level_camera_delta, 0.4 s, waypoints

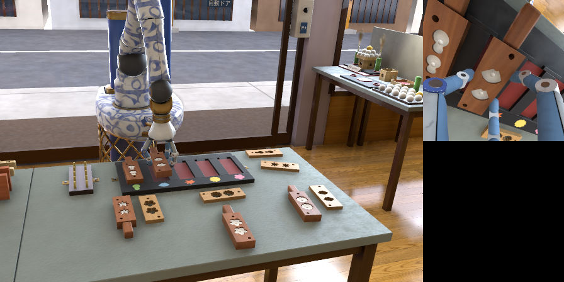R -137 607 1306, 3 100 6, 95 -5 32, 62, tips 0 -44 147, 32 19 146, -32 19 146. Base. Camera 664, 2 37 93, 100 -5 0

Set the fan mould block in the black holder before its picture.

R499505500500500500485t500513498i498491499m502491499
